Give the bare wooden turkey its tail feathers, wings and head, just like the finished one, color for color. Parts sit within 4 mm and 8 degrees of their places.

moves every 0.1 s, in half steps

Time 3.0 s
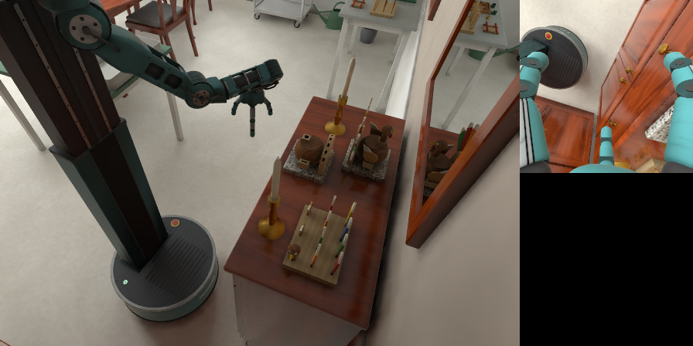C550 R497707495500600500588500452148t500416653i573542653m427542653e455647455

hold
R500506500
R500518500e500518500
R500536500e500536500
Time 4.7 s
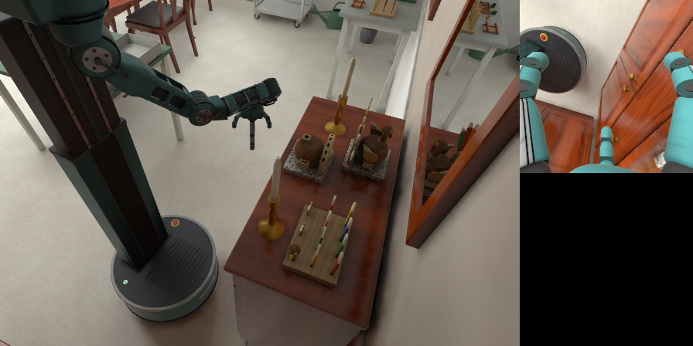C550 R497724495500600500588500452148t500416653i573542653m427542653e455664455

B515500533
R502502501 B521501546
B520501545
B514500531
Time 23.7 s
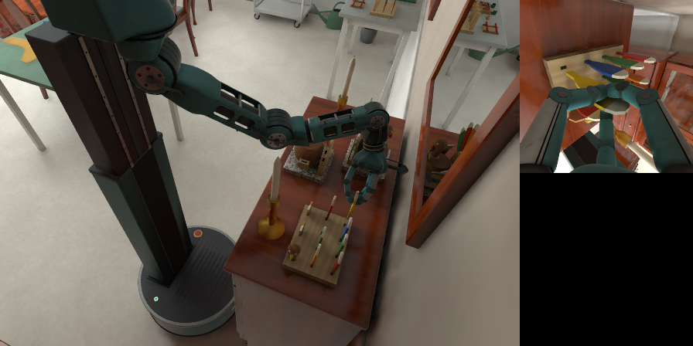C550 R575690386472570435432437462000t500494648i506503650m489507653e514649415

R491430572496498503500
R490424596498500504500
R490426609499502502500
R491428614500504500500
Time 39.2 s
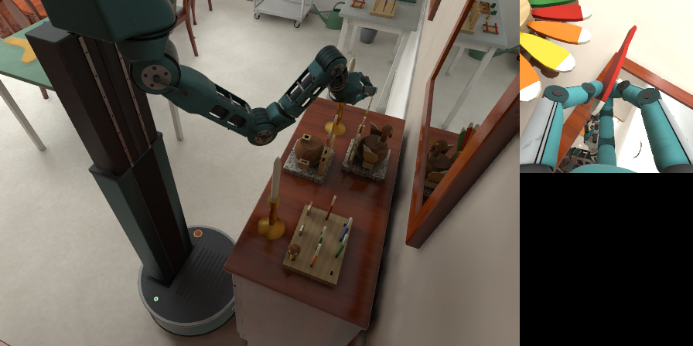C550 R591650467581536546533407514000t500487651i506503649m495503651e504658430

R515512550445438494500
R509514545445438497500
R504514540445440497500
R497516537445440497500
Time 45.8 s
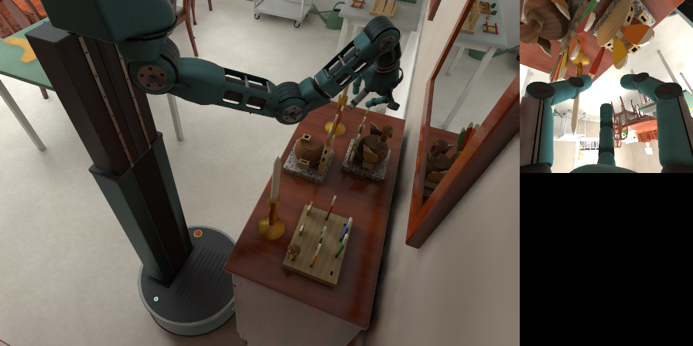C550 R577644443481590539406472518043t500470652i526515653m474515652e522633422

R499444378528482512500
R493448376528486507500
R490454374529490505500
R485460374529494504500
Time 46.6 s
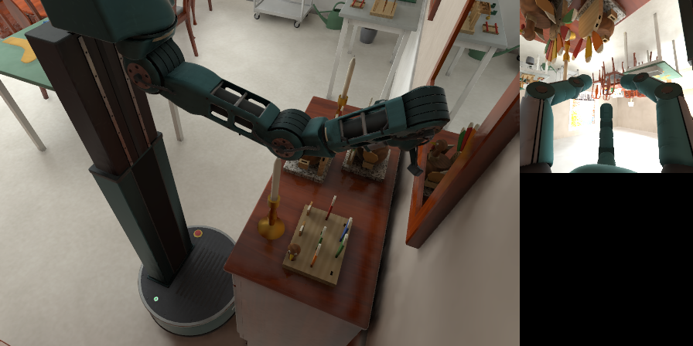C550 R569631391474566571408462502043t500470652i526515653m474515652e519620378

R454548387529532519500
R455572399529538523500
R457594413529542526500
R457604425528544528500
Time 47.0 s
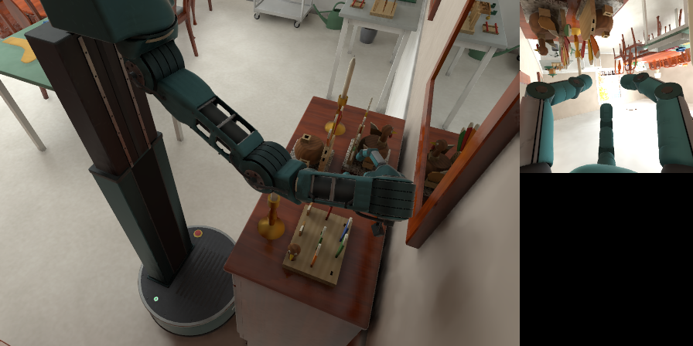C550 R560646371488545588418445517043t500470652i526515653m474515652e506631363

R458614436528546530500
R459616443526548529500
R460620451525548526500
R461618453523548525500
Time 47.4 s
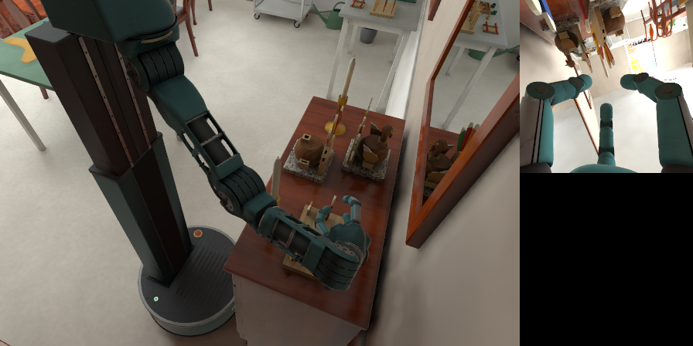C550 R552670360512527596439426529043t500470652i526515653m474515652e492646359

R464612460521544524500
R468600466520540523500
R476576477513532518500
R483550485508522511500
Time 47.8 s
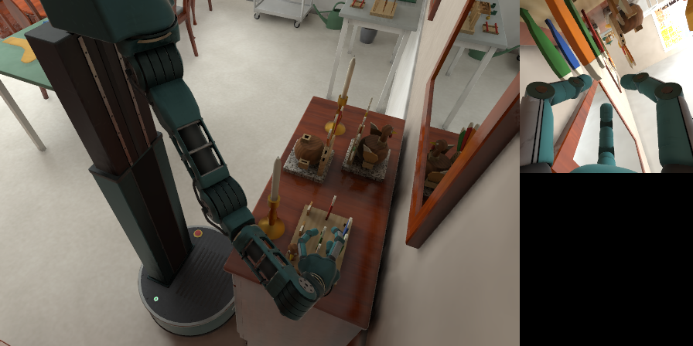C550 R547688353534518592459414532043t500470652i526515653m474515652e482655359

R493522492504510504500
R498508499
hold
R500500500
R499500502t500502500i497498500m502499500
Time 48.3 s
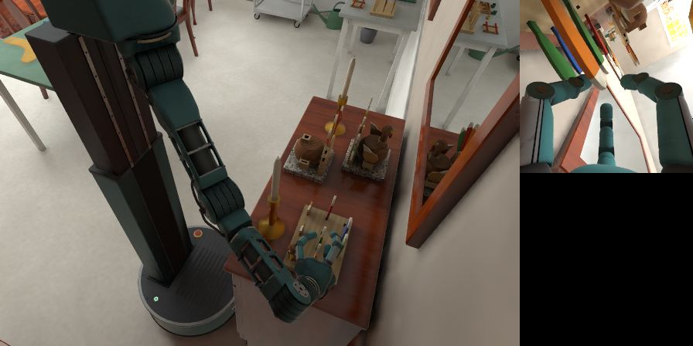C550 R546690353537517592461413531043t500470652i526515653m474515652e481656359

R504512511t500504500i495497500m504497500
R506526523499500502500t500504500
R508536529t500504500i495497500m504497500
R510536530t500504500i495497500m504497500
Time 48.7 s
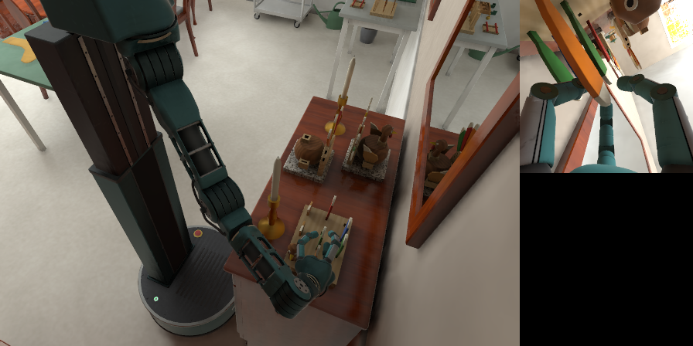C550 R547694356536518592462413532033t500475652i521512653m478513653e481658361

R509534527t500504500i495497500m504497500
R508530524t500504500i495497500m505497500
R506524519t500504500i495497500m505497500
R504516513t500504500i495497500m505497500
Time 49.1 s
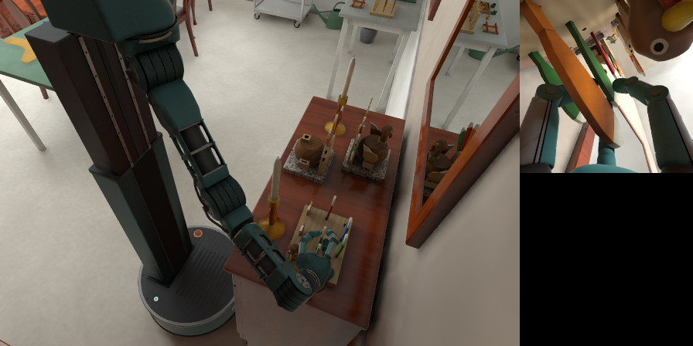C550 R549701361536517592462413532021t500480652i515509653m484510653e481660364

Rt500504501i495497500m505497500
Rt500504501i495497500m505497500
R500500500t500505500i495497500m505497500
Rt500506499i499499499m506497499
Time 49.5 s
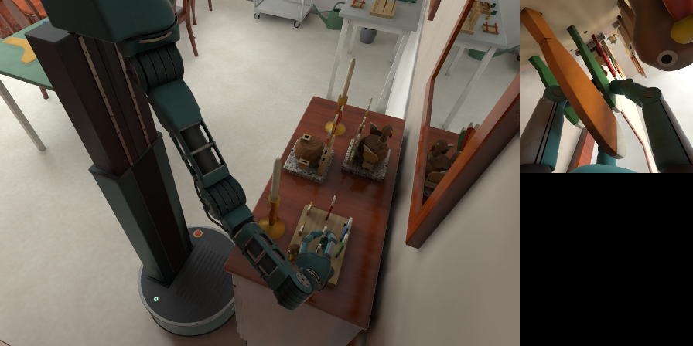C550 R549701362536518592462413532012t500485653i511506654m488507654e481661365

Rt500506499m506496499
Rt500500499m507496499
Rt500501500i496498498m502499499
Rt500511494i482489489m515491489
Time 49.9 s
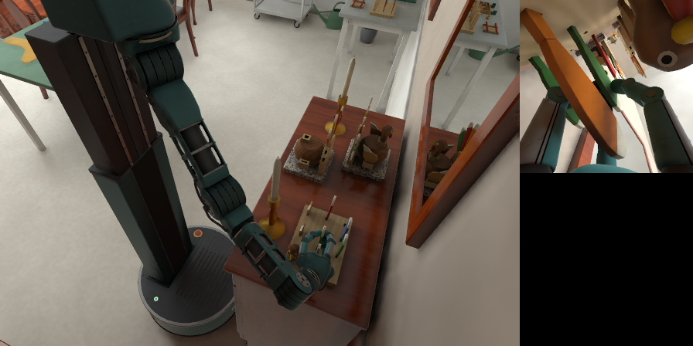C550 R549702362536518591462413532008t500488652i513507654m492505654e481661365

R500498500t500522487i469482477m527484477
R500488500t500527481i462478466m534480467
R500478500m532481469
R503470499498500499500
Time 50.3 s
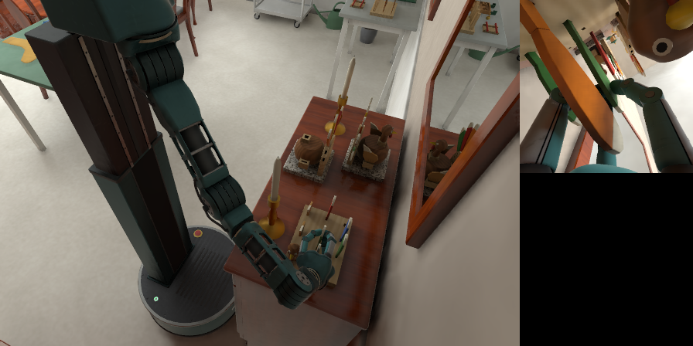C550 R549699362536518591462413532000t500494649i511507653m494503651e481662366

R503464499t500523484
R502454501498500499500
R502444501496500496500
R504422500486500484500
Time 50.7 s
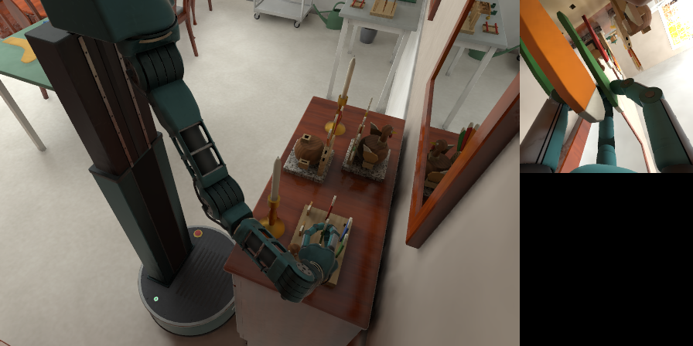C550 R550690362537519591461415534000t500494649i511507653m494503651e480663367

R503402495474500471500
R488396480458504463500
R467408463447512460500
R435446447450522466500
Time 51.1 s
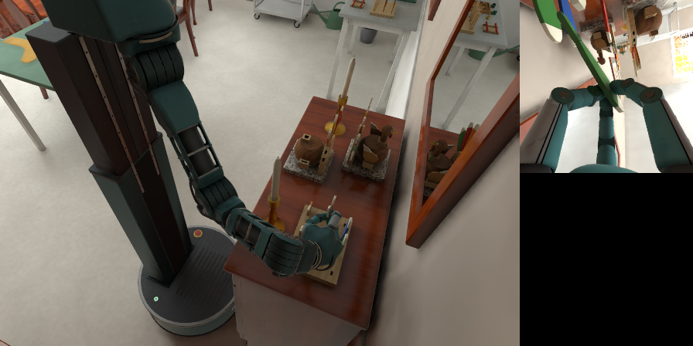C550 R547671358546535582445439557000t500494649i511507653m494503651e475667369

R413486438461530476500
R412514444479528487500
R430524460493522496500
R461520480500512500500
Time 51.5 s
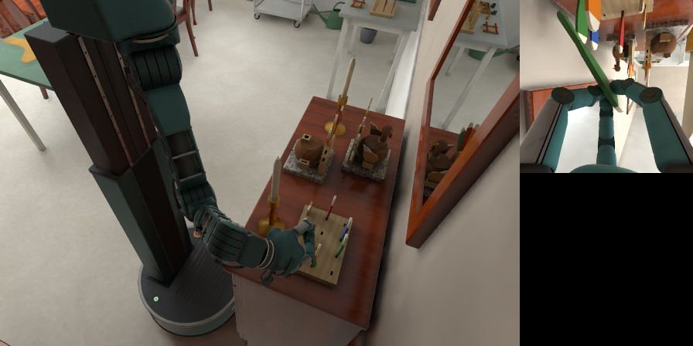C550 R531671347564542564453457577000t500494649i511507653m494503651e462675374

hold
R500502500
hold
hold
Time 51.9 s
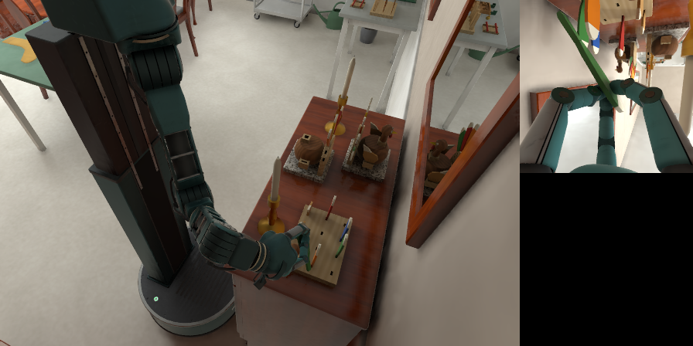C550 R530673346566542563454457578000t500494649i511507653m494503651e460675374

B500500496
B500500488
B500500478
R499500497 B500500469
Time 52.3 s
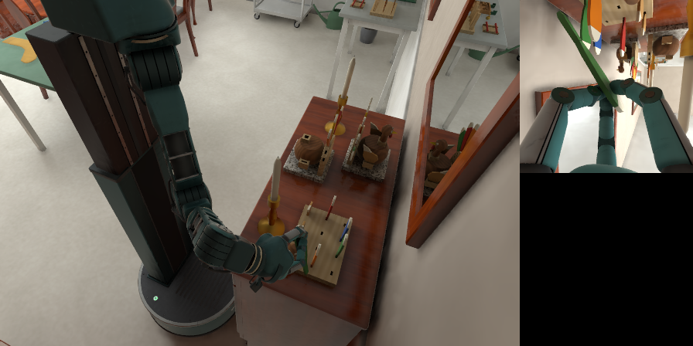C550 R527672343567542561456457579000t500494649i511507653m494503651e459675373

B500500460
B500500451
R498500499500502500500 B500500444
B500500437
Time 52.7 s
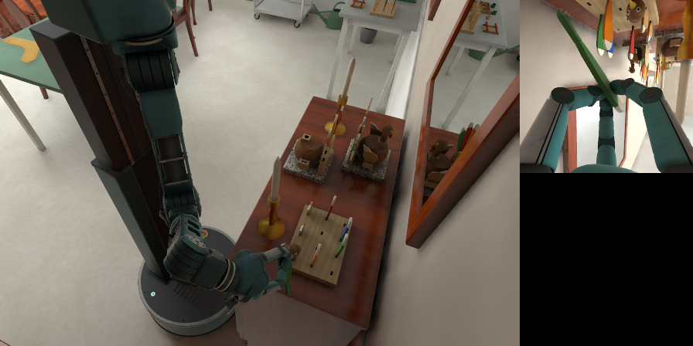C550 R516672329575542551467457584000t500494649i511507653m494503651e452675369

B500500431
B500500425
B500500421
R498500499 B500500418
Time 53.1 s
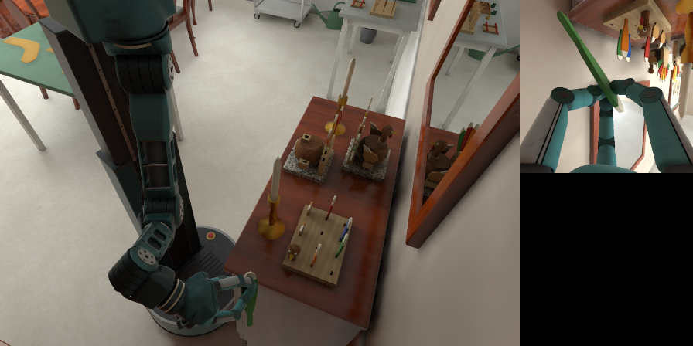C550 R494673312584542534486457589000t500494649i511507653m494503651e441675364

B500500416
B500500414
B500500414
B500500415
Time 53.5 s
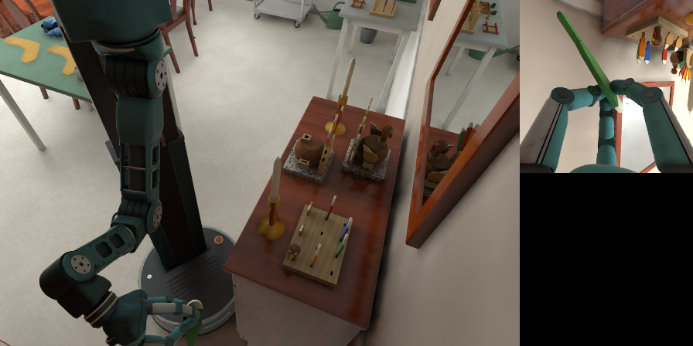C550 R465673298590542512508457590000t500494649i511507653m494503651e426675362

B500500417
B500500420
B500500424
B500500429
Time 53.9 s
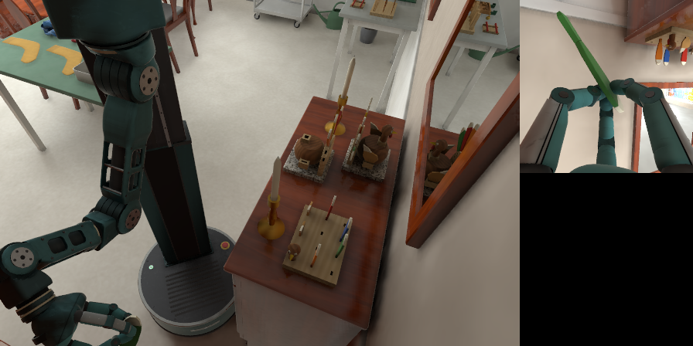C550 R436673292590542491529457585000t500494649i511507653m494503651e413675363

B500500435
B500500442
B500500450
R503500499 B500500458
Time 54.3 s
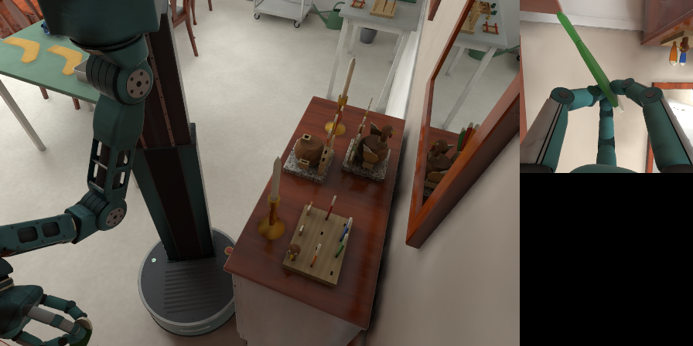C550 R414673292587542476543457579000t500494649i511507653m494503651e403675366

B500500467
B500500476
R502500501 B500500485
R504500500 B498500494
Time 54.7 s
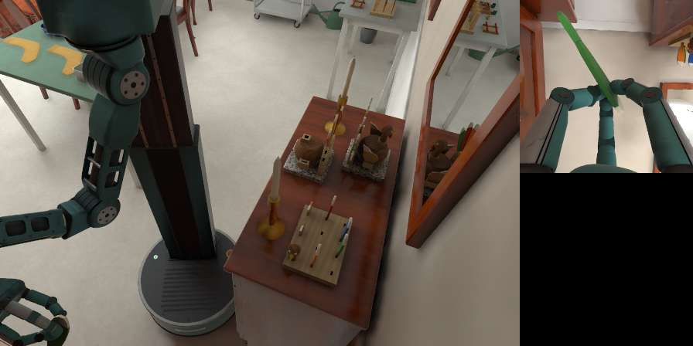C550 R404673293585542469549457576000t500494649i511507653m494503651e399675368

B489500499
R502498501 B473500501
B459500501
B453500500
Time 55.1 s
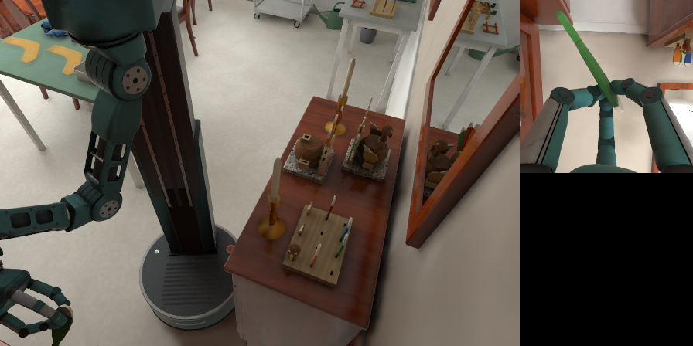C550 R404673298585543469549456575000t500494649i511507653m494503651e398675377

B458500500
B470500500
B488500501
B499500506
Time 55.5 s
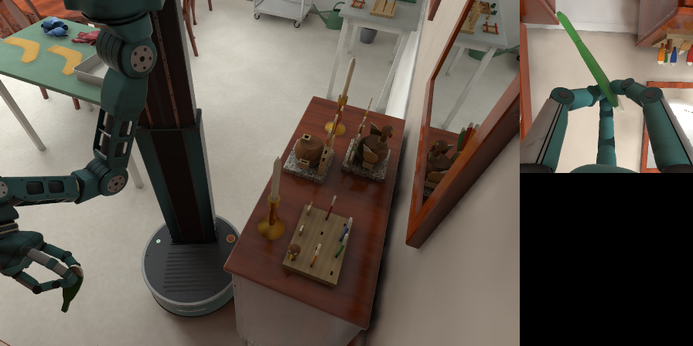C550 R403671318585542468549457576000t500494649i511507653m494503651e398676391

B503500514
B501500524
R503496508498498499500 B500500533
B499500542
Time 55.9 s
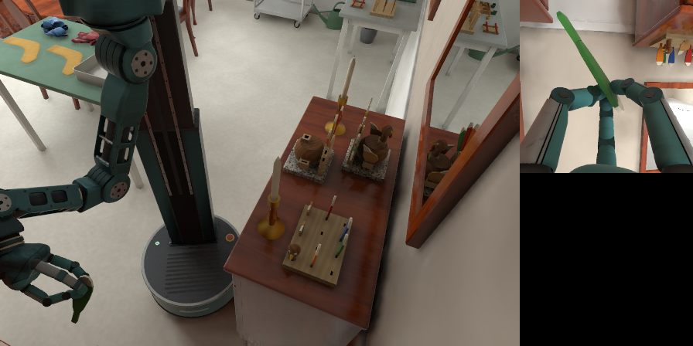C550 R411673313587542474544457578000t500494649i511507653m494503651e401676388

B499500550
B500500557
R502504492502500501500 B500500564
R502502496 B500500570
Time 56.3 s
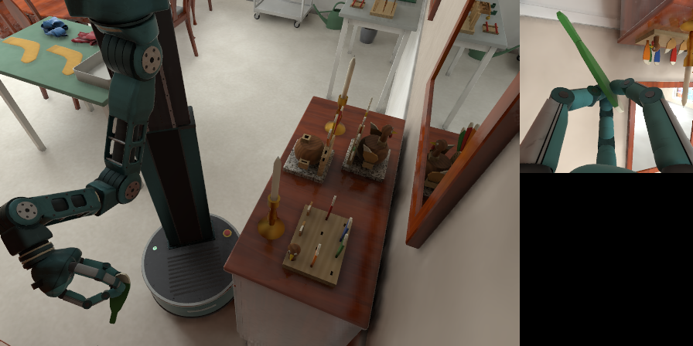C550 R432673314590542489531457585000t500494649i511507653m494503651e410675386

B500500574
B500500579
R501498503 B500500582
B500500585
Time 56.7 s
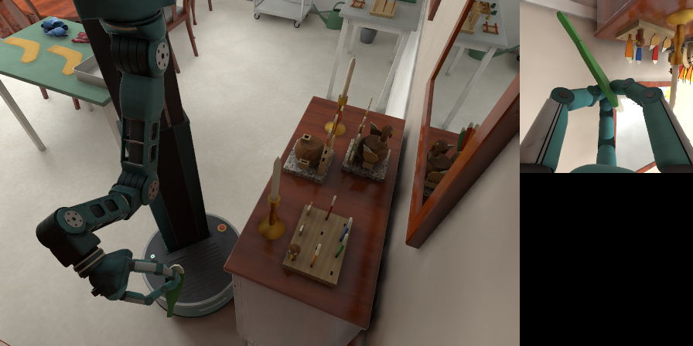C550 R460672319590542509511457589000t500494649i511507653m494503651e423675384

B500500586
B500500586
B500500585
B500500584
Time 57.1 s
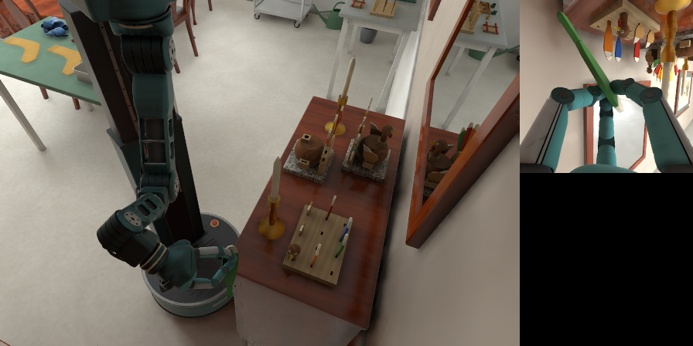C550 R490672332585542531489457589000t500494649i511507653m494503651e438675386

B500500581
B500500577
B500500572
B500500567
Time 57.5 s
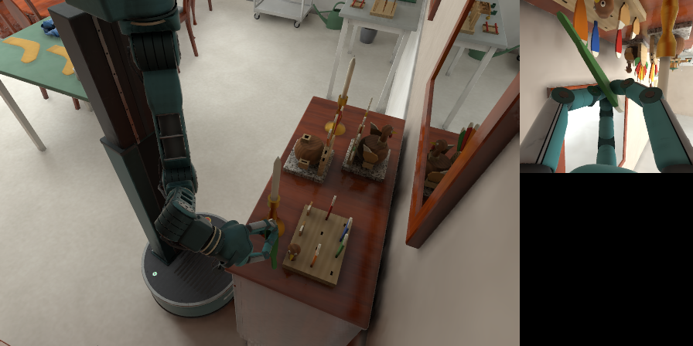C550 R513672350576542549469457585000t500494649i511507653m494503651e450675390

B500500561
B500500553
B500500545
R498500499 B500500536
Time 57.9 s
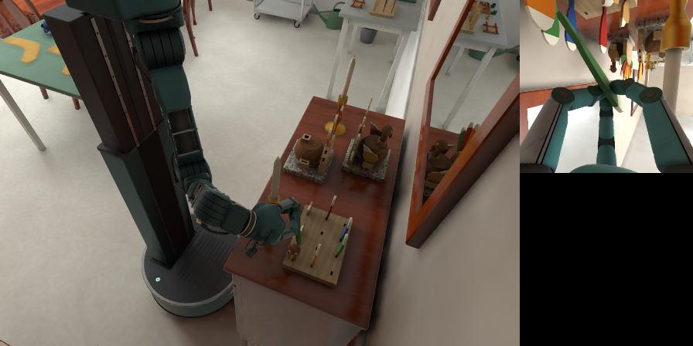C550 R527672365567542561456457579000t500494649i511507653m494503651e458675395

B500500528
B500500519
R498500499 B500500510
hold
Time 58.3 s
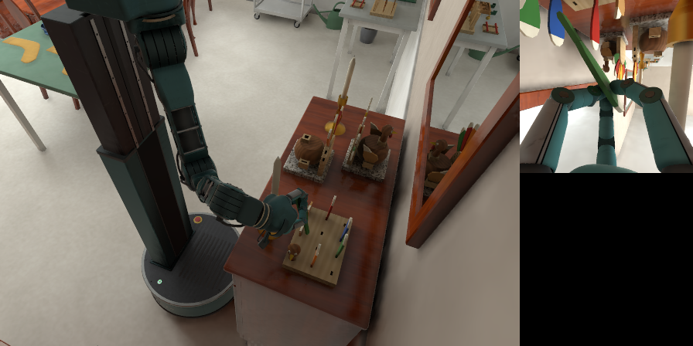C550 R531672372563542565451457576000t500494649i511507653m494503651e461675398

R499500497
hold
hold
hold
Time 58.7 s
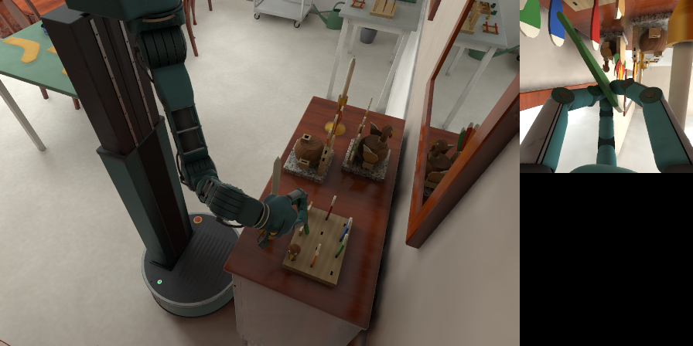C550 R531673371563542565451457576000t500494649i511507653m494503651e461675397

R502496501498500499500
R511482510488496496500
R523462521478490491500
R538436535462484486500
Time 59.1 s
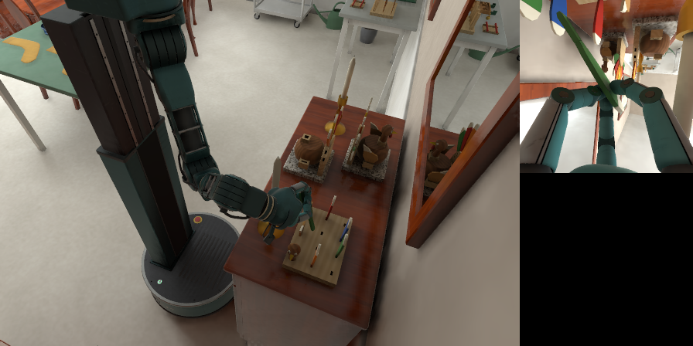C550 R534667374562547563446467578000t500494649i511507653m494503651e462675397

R552416549449480481500
R559406566444482478500
R558408581444486478500
R554424597452498480500
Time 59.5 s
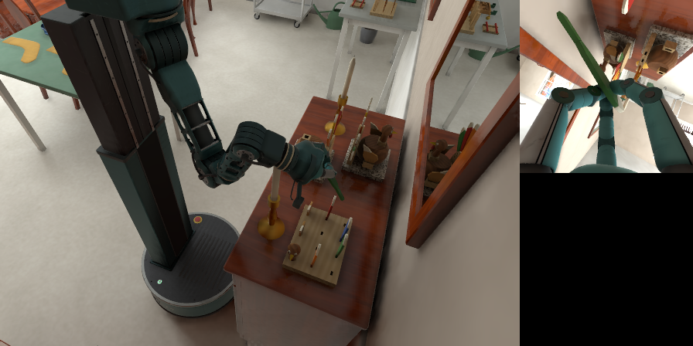C550 R546649388564561548436507576000t500494649i511507653m494503651e473672398

R550442610463510481500
R547464620481516488500
R547480625495518497500
R550494626505520507500
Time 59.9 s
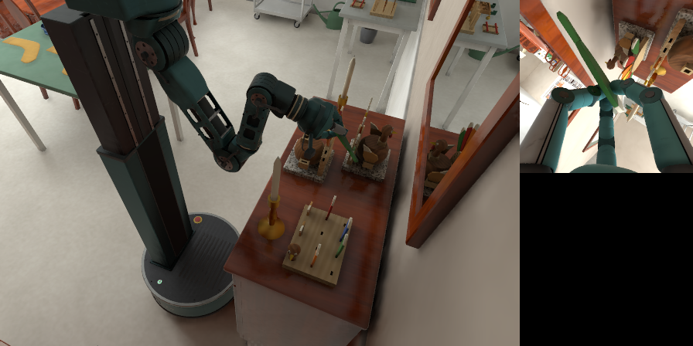C550 R556642412572562532445520581000t500494649i511507653m494503651e484673414

R551504625512520513500
R551512625515522514500
R550518624516526517500
R549520625517528520500
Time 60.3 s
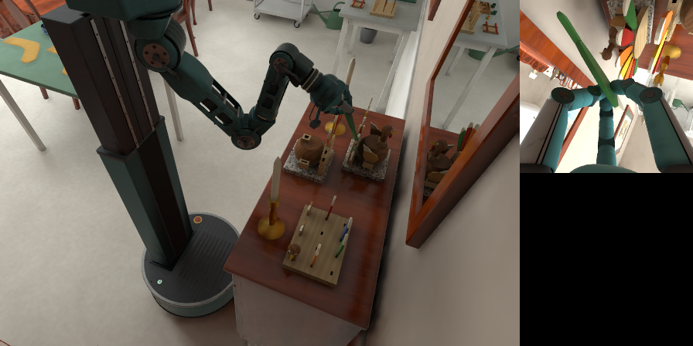C550 R567645438569566528459505591000t500494649i511507653m494503651e493670435

R550524624514530521500
R550530622512530520500
R549536621508530520500
R550542617504528518500
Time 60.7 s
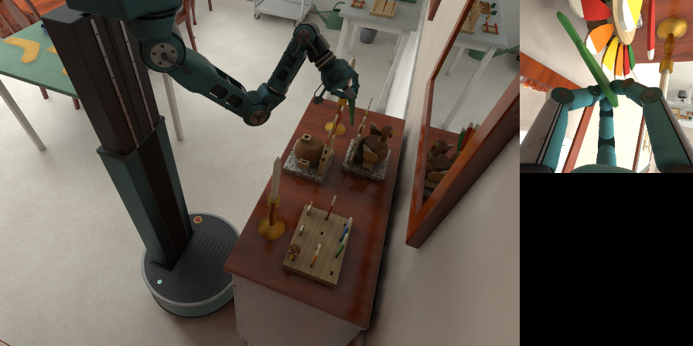C550 R577652463564574518479494598000t500494649i511507653m494503651e499662454

R552548614500522518500
R553558608495514518500
R551568598495504520500
R543584578500494527500
